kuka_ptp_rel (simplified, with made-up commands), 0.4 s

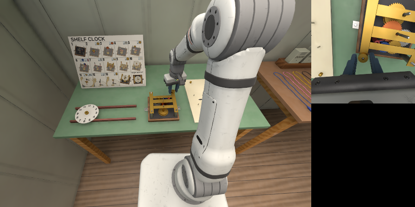R joints -6 18 117 -1 45 170, 506 49 83, 1 -1 -100, -30 95 -1, 30. Torso joints 410. Camera -2 150 625, 60 0 -80, 0 -100 0

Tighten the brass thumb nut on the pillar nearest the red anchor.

PTP_REL {A1 0.00, A2 -0.07, A3 0.05, A4 0.08, A5 -0.04, A6 -35.24}
